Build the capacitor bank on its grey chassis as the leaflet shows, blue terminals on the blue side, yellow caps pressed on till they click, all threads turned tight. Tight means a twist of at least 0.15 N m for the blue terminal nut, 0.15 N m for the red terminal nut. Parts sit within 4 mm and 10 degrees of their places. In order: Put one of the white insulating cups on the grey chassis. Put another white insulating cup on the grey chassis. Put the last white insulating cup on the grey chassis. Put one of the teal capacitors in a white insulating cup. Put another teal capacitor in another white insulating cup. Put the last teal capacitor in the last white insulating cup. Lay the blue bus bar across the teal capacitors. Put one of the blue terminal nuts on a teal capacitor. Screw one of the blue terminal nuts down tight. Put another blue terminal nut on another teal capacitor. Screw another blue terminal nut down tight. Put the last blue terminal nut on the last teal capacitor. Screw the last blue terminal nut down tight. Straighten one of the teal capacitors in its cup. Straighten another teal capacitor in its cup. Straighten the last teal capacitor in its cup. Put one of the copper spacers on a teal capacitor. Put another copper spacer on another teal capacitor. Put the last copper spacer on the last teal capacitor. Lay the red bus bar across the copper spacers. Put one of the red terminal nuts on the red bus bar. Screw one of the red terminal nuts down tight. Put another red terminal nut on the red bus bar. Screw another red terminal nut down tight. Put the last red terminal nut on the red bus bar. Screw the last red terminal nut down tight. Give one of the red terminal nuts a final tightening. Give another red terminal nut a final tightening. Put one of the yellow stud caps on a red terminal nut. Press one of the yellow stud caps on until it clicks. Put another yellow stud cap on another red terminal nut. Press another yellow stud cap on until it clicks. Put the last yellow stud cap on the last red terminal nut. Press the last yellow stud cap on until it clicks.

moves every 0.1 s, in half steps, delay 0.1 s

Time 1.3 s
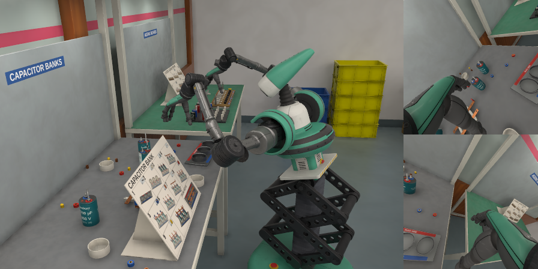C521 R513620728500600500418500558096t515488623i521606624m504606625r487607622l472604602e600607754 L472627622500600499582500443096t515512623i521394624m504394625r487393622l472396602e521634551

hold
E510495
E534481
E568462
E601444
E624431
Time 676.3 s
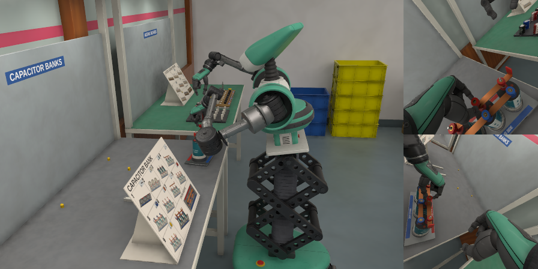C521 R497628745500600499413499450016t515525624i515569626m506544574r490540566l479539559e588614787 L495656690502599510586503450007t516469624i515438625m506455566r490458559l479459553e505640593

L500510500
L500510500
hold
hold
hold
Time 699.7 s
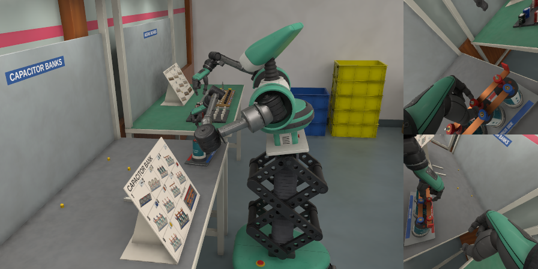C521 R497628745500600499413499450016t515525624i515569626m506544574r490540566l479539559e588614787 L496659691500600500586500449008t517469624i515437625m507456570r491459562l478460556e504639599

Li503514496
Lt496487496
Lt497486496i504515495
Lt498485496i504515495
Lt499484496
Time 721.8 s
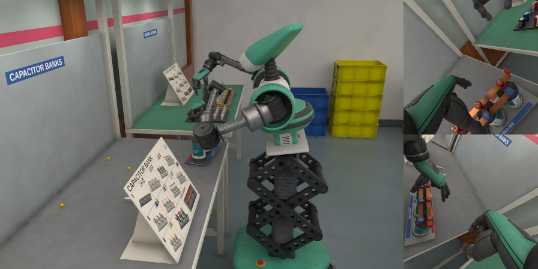C521 R497628745500600499413499450016t515525624i515569626m506544574r490540566l479539559e588614787 L496652691500600500586500449096t515508624i524399626m506395625r490460566l479461560e503636600

Lt500489500i500510500m500512500
Lt500488500i500511500m500512500
Lt500486500i500511500m500512500
Lt500488500i500511500m500512500
L502500499t500490500i500512500m500512500
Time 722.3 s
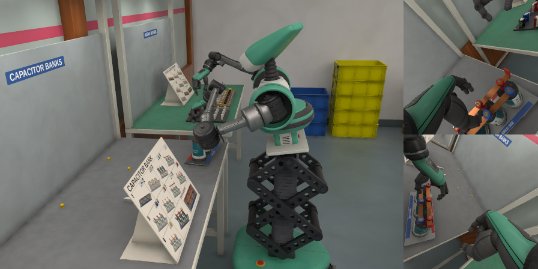C521 R497628745500600499413499450016t515525624i515569626m506544574r490540566l479539559e588614787 L496652691500600500586500449054t515486625i524418626m506416625r490460566l479461560e502636600

Lt500492500i500508500m500512500
Lt500498500i500506500m500505500
Lt500497500i500503500m500504500
Lt500497499i499504499m500502499r500500499
Lt500499500i500502500m500501500
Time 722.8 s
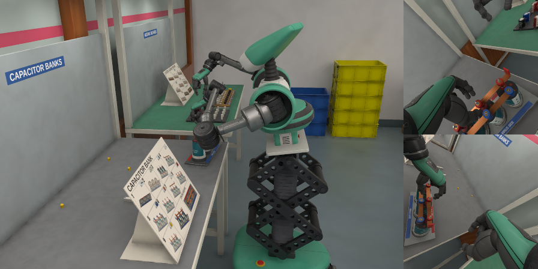C521 R497628745500600499413499450016t515525624i515569626m506544574r490540566l479539559e588614787 L496652690500600500586500449029t515475625i524432626m506431626r490460566l479461560e502636600

Li500500499m500501500
Lt500501500i500499500
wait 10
L500514500
L498528501
L497536500e505510488
L499532498
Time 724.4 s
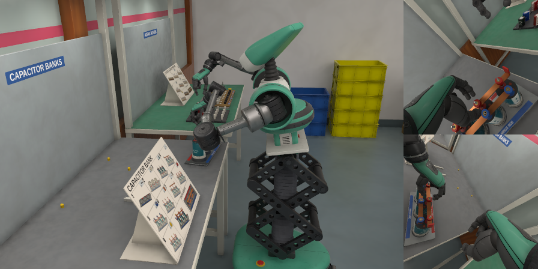C521 R497628745500600499413499450016t515525624i515569626m506544574r490540566l479539559e588614787 L496655691500600500586500449028t515475624i524432625m506432625r490460566l479461560e503638599

L502520499
hold
L500500500
Lt500498500i500502500m500503500
Lt500496500i500504500m500505500
Lt500496500i500504500m500505500
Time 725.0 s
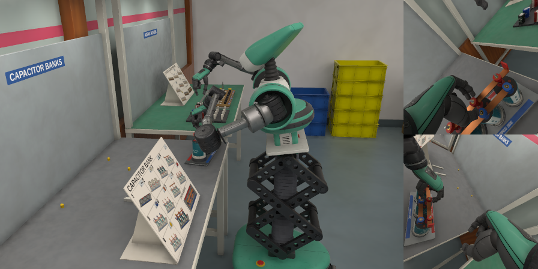C521 R497628745500600499413499450016t515525624i515569626m506544574r490540566l479539559e588614787 L496659690500600500586500449027t515474624i524433625m506433625r490460566l479461560e504639598

Lt500496500i500505500m500505500
Lt500496500i501500500m500505500
Li500499500m500500499
Lt500499500m500499499
Lt500492497i499507498m500507497l500500499
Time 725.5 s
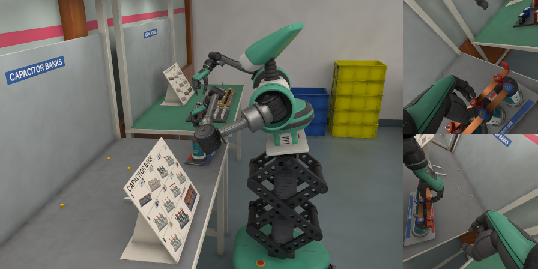C521 R497628745500600499413499450016t515525624i515569626m506544574r490540566l479539559e588614787 L496659690500600500586500449018t516469624i524435626m506437625r490460566l479461560e504639598

Lt501481494i498512497m499512496r500500497l501500497
Lt502478492i498513496m499513495
Lt501483494i498510497m500510496r500500497l501499497
Lr500500497l501500497
Ll500500498
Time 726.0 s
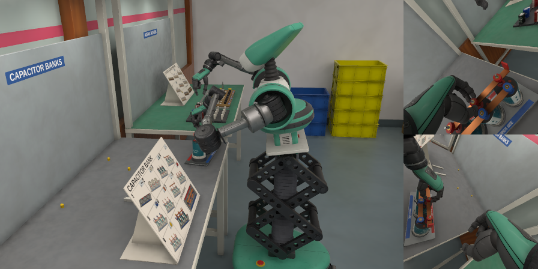C521 R497628745500600499413499450016t515525624i515569626m506544574r490540566l479539559e588614787 L496659690500600500586500449014t516467624i523437625m506439625r490460562l479460555e504639598

Lr500499497l500500498
hold
Lr500499497l500499498
hold
L503498500500502500500
L503498500500512500500m499510496r500499499l500499499
L500498500500522500500
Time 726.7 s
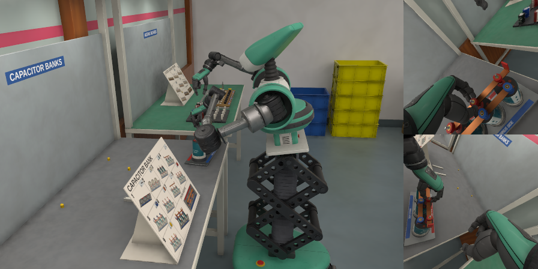C521 R497628745500600499413499450016t515525624i515569626m506544574r490540566l479539559e588614787 L496659690500600500586500449014t516467624i523437625m507439625r490459557l478460552e504639598

L500498500500528500500r500499499l500499499
L502498499501530502500i499510497r500499499
L502498499501530502500t500482494
L502498499502530499500t500479492i499512496m500510495r499499499
L501498502502530499500t500477491i498513496m500510495
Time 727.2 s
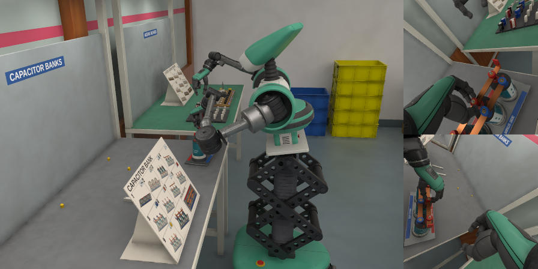C521 R497628745500600499413499450016t515525624i515569626m506544574r490540566l479539559e588614787 L496659690500600500569500427013t517467624i524437625m506441625r490458556l478458551e505639591

L501498502500530500500t500474489i498515495m500511494
L503498500500530500500m500511495
L503498500500530500500t500475490
L503498500500530500500
L503498500500528500500
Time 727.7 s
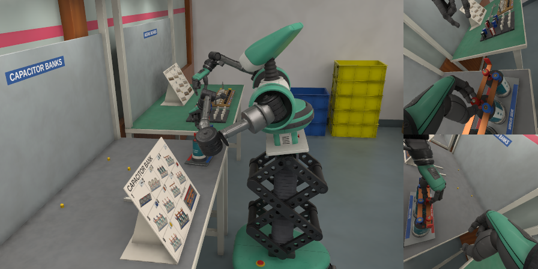C521 R497628745500600499413499450016t515525624i515569626m506544574r490540566l479539559e588614787 L495659690499600500548500412012t517466624i525437626m506442625r489457556l478458551e505638588

L503498500502520499500
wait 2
Lt497476489m499509495
L503498500500500500500
hold
L500498500
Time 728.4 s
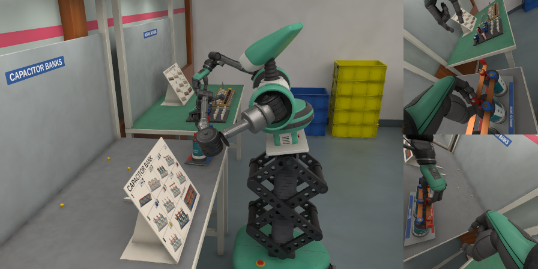C521 R497628745500600499413499450016t515525624i515569626m506544574r490540566l479539559e588614787 L495659690500600501540501408011t517465623i525436626m505442625r489457556l478458551e506638587

hold
Lt498480492i497514495
Lt499492497i499506498m500504498
Lt500501500i500499500m500499500
Lt500501500i500499500
Lt500501500i500499500m500498500
Lt500501500i500498500m500497500
Lt500503500i500496500m500496500
Lm500496500
Li500499500
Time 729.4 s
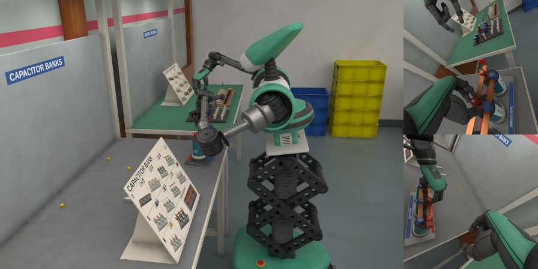C521 R497628745500600499413499450016t515525624i515569626m506544574r490540566l479539559e588614787 L495659690500600501540501408020t518469623i525431626m505437625r489457556l478458551e506638587

Lt499502500i499501499m500497500r500501504l501502502
Lt498502501i499502500m501497501l501502503
Lt498502501r500502507l501502506
Lm501499500
Lr500499503l500500503
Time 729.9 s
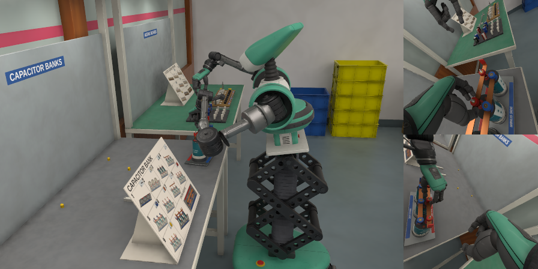C521 R497628745500600499413499450016t515525624i515569626m506544574r490540566l479539559e588614787 L495659690500600501540501408025t516472624i524432626m505433626r490459561l479461555e506638587

Lt499501500r500500502l500500502
Lr500500502
Ll501500502
Lt500501500m500499500
L502500499500492500500
L503500500500482500500r500501501
L503498500499474498500
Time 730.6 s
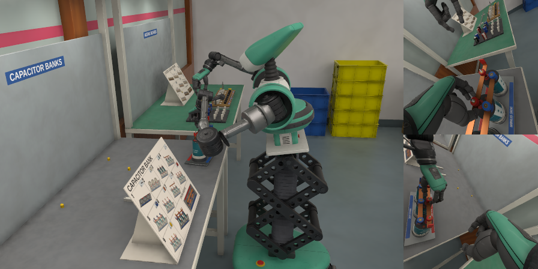C521 R497628745500600499413499450016t515525624i515569626m506544574r490540566l479539559e588614787 L495659690500600501542501409027t515474624i524432626m506432625r490459565l479461560e506638587

L503498500499470498500
L502498499498468501500
L503500500498466501500
L501500502500466500500
L500500500500466500500
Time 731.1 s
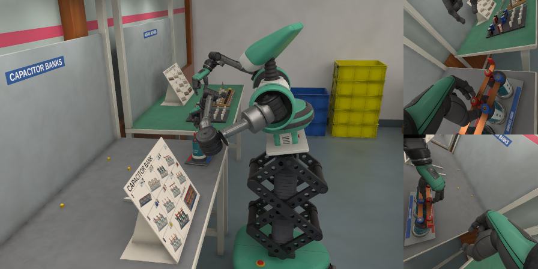C521 R497628745500600499413499450016t515525624i515569626m506544574r490540566l479539559e588614787 L496659690500600500564500423027t515474624i524432626m506432625r490460566l479461560e505639590

L500498500499466498500
L500498500499468498500
L501500502500472500500
L504500502498478501500
L504498502498486501500
